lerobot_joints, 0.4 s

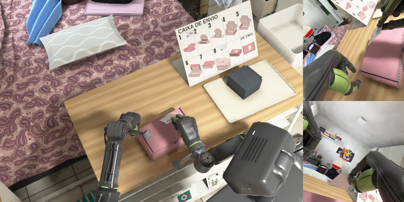R joints 38 22 -77 120 124 97 -98, 485 -57 180, 86 -12 -49, 47 -20 86, 0, tips 16 40 123, 17 49 125, 6 45 62, -10 43 56, -22 41 51. L joints 60 31 -48 93 66 -74 -4, 548 87 155, 3 -5 -100, -62 78 -6, 10, tips 16 -29 124, 15 -65 125, 6 -44 74, -10 -40 66, -21 -39 59. Torso joints 404. Base. Camera -94 402 1347, 49 -31 -81, -59 -80 -5
{"right_j1.pos": 38.2, "right_j2.pos": 21.6, "right_j3.pos": -76.6, "right_j4.pos": 119.9, "right_j5.pos": 124.5, "right_j6.pos": 96.6, "right_j7.pos": -98.1, "right_grip.pos": 0, "right_thumb_x.pos": 15.5, "right_thumb_y.pos": 39.8, "right_thumb_z.pos": 123.2, "right_index_x.pos": 17.3, "right_index_y.pos": 49.4, "right_index_z.pos": 125.0, "right_middle_x.pos": 6.5, "right_middle_y.pos": 45.4, "right_middle_z.pos": 62.4, "right_ring_x.pos": -10.3, "right_ring_y.pos": 42.8, "right_ring_z.pos": 55.7, "right_little_x.pos": -21.9, "right_little_y.pos": 41.4, "right_little_z.pos": 51.1, "left_j1.pos": 59.7, "left_j2.pos": 30.7, "left_j3.pos": -47.7, "left_j4.pos": 93.3, "left_j5.pos": 66.4, "left_j6.pos": -74.3, "left_j7.pos": -4.3, "left_grip.pos": 11, "left_thumb_x.pos": 15.5, "left_thumb_y.pos": -28.8, "left_thumb_z.pos": 124.1, "left_index_x.pos": 15.2, "left_index_y.pos": -64.5, "left_index_z.pos": 125.4, "left_middle_x.pos": 6.3, "left_middle_y.pos": -44.0, "left_middle_z.pos": 73.6, "left_ring_x.pos": -9.8, "left_ring_y.pos": -40.4, "left_ring_z.pos": 66.1, "left_little_x.pos": -21.4, "left_little_y.pos": -39.5, "left_little_z.pos": 59.2, "t1.pos": 404.2, "forward.pos": 0.0, "left.pos": 0.0, "turn_left.pos": 0.0}

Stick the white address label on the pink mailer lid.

{"right_j1.pos": 38.2, "right_j2.pos": 21.3, "right_j3.pos": -76.7, "right_j4.pos": 119.7, "right_j5.pos": 124.4, "right_j6.pos": 96.6, "right_j7.pos": -98.3, "right_grip.pos": 0, "right_thumb_x.pos": 20.2, "right_thumb_y.pos": 53.9, "right_thumb_z.pos": 118.1, "right_index_x.pos": 20.3, "right_index_y.pos": 33.1, "right_index_z.pos": 117.9, "right_middle_x.pos": 6.5, "right_middle_y.pos": 44.6, "right_middle_z.pos": 62.8, "right_ring_x.pos": -10.6, "right_ring_y.pos": 42.3, "right_ring_z.pos": 56.0, "right_little_x.pos": -21.4, "right_little_y.pos": 41.4, "right_little_z.pos": 51.2, "left_j1.pos": 59.6, "left_j2.pos": 31.0, "left_j3.pos": -47.5, "left_j4.pos": 93.3, "left_j5.pos": 66.6, "left_j6.pos": -74.3, "left_j7.pos": -4.5, "left_grip.pos": 11, "left_thumb_x.pos": 15.3, "left_thumb_y.pos": -28.7, "left_thumb_z.pos": 123.9, "left_index_x.pos": 15.0, "left_index_y.pos": -64.3, "left_index_z.pos": 125.4, "left_middle_x.pos": 6.1, "left_middle_y.pos": -44.1, "left_middle_z.pos": 73.6, "left_ring_x.pos": -9.8, "left_ring_y.pos": -40.4, "left_ring_z.pos": 66.2, "left_little_x.pos": -21.1, "left_little_y.pos": -39.4, "left_little_z.pos": 58.6, "t1.pos": 404.2, "forward.pos": -0.1, "left.pos": -1.0, "turn_left.pos": 0.0}
